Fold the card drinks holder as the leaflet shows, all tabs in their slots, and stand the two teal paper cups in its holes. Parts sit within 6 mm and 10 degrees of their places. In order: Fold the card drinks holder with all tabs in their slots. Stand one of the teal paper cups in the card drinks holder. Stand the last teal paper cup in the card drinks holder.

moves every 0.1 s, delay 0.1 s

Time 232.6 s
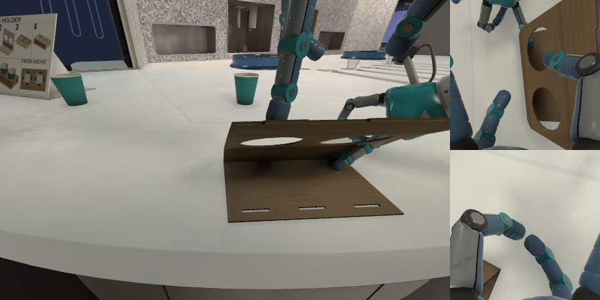C532 R561535328450561562567572482004t500491611i596500608m500509611r403500608e643491250 L532503293551583523551492414050t500532623i596500609m500468623r399500604e438476299 E500531

L500525482501512512500r497500494
L500525484501512513500r497500495
L499524488501511513500r497500495
Rr511500508 L496523492501511512500r497500495
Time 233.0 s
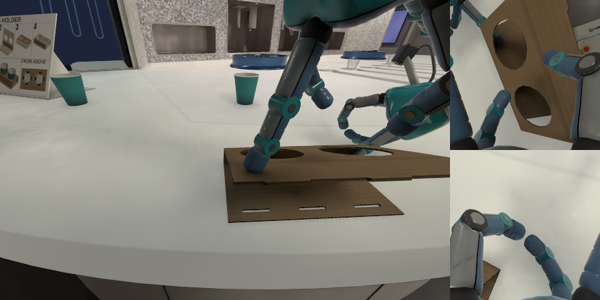C532 R561535328450561561567572482004t500491611i596500608m500509611r403500608e643491250 L531513286539590516537501407050t500532623i596500609m500468623r399500604e443476299 E500531

L491521495500512510500r497500495e503507499
Rr512500509 L486518499500512507500r497500495
Rr513500510 L481516502499513504500r498500495
L478514504498514502500r501500500
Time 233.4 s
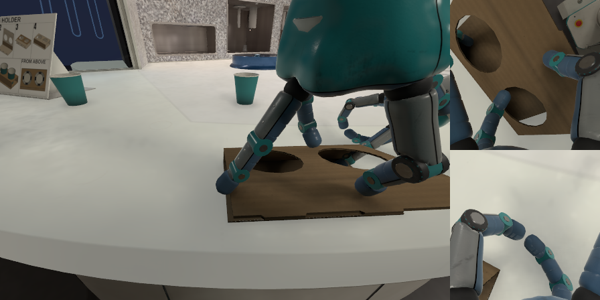C532 R561535328450561561566573482004t500491611i596500608m500509611r402500607e643491250 L526523283527596510516506402050t500532623i596500609m500468623r398500603e442478299 E500531

Rr514500510 L480511504498513501500r503500503
Rr514500511 L489506503499507500500r503500503
Rr515500511
hold
